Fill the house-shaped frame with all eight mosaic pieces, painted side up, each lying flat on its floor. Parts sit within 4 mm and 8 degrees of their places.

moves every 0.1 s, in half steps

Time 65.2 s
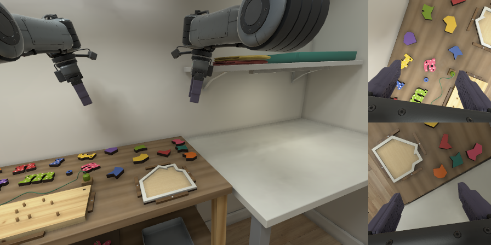C517 R507529409479598501498498600094e536485326 L410528410520597517553504415094e425486319

hold
R503496490500508500500 L505494491
R509490476500522500500 L510486474
R520484454498540499500 L516478453
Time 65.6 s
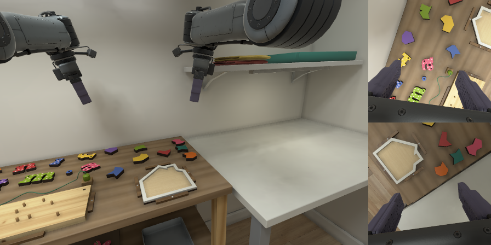C517 R508528405479598504511499599094e538484323 L411526406519597517553504415094e424487316

R525478434498554499500 L524468438
R528476433498556501500 L529464429
R524480440499550502500 L528464427
R517484457500538500500 L525464434
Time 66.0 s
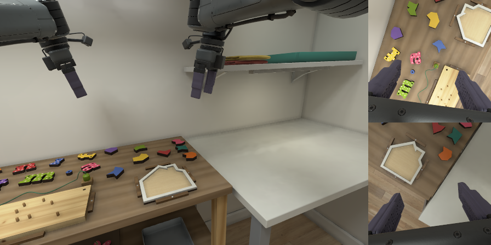C517 R514523392481598511549500587094e545476308 L417517391519597517553504415094e417488301

R512490472498524499500 L523468444
R508494488498514499500 L518478459
L510486474
R500500500 L504492485
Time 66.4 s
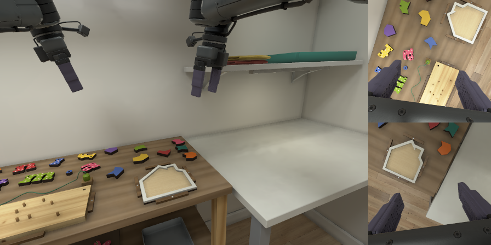C517 R515522389483598511556500583094e549473304 L420513383519597517553504415094e412487292

hold
hold
hold
B499497500
B498489500
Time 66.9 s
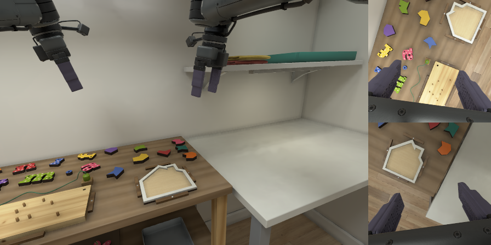C517 R515522389483598511556500583094e549474304 L421513382519597517553504415094e412487291

B496478500
B494467500
B492457500
B491450500
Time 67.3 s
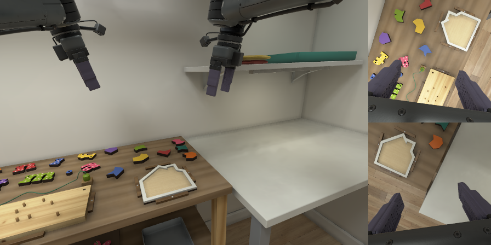C517 R529522391483598511556500583094e563474307 L434513385520597517553504415094e426487294

B490444499
L502500501 B489440499
B488437500
B488437500
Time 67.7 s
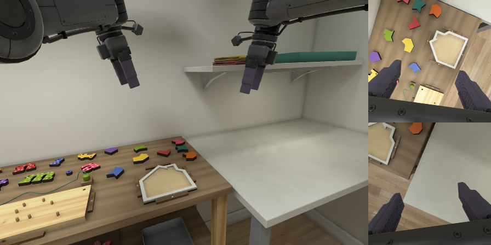C517 R556522396483598511556500583094e589474311 L461513390520597517553504415094e452487299

B489439500
B489442500
B490447499
R501500498 B492454499
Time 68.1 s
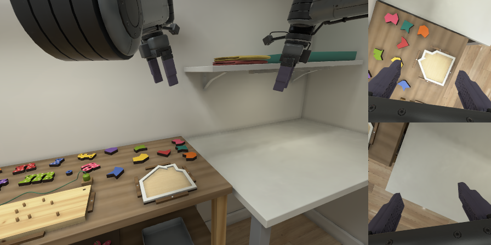C517 R582522401483598511557500583094e615474316 L488513395520597517553504415094e479487304

B493463500
B495473500
B497483500
hold
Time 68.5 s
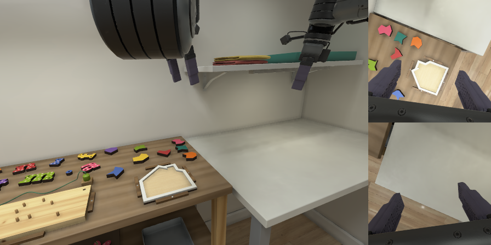C517 R596521403483598511557500582094e628473318 L501513397520597517553504415094e492487306

hold
hold
hold
hold
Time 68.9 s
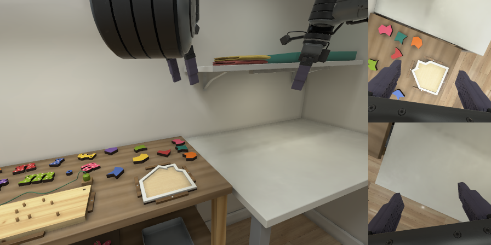C517 R595522403483598511556500583094e628473318 L501513397520597517553504415094e491487306

hold
hold
hold
L497500503501506502500
L491500508504516507500
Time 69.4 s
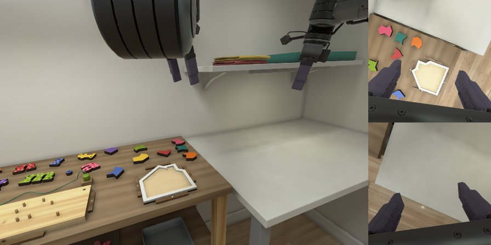C517 R595522403483598511556500583094e628473318 L501513397519597517551505414094e491487306

L483500514506526514500
L480498519509536519500
L474496526512546524500
L470496531512556529500
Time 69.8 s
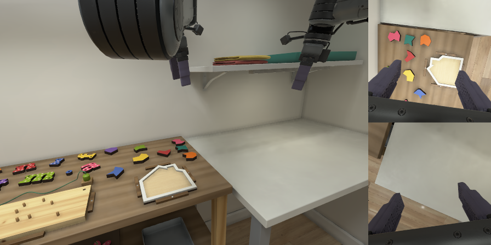C517 R595522403483598511557500583094e628473318 L496512401510598519525516404094e487487308

L468494537513566535500e474498511
L467492540514574539500
L466490544512582543500
L467488549509590548500
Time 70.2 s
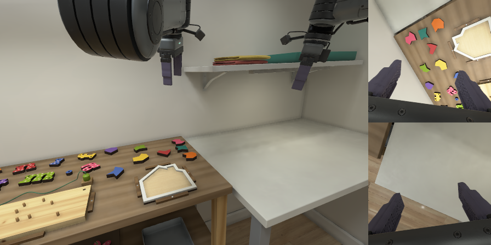C517 R595522403483598511557500583094e628473318 L489511411494596528463524410094e480486311

L468486551505596554500
L472484552502600557500
L477486552500604558500
L480486548497608562500
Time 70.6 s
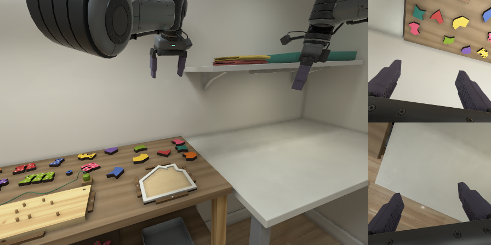C517 R595522403483598511557500583094e628473318 L483508422480589541407495465094e468483316

L483490543492608564500
L484494539487608565500
L489498532485608564500
L489502524483606564500
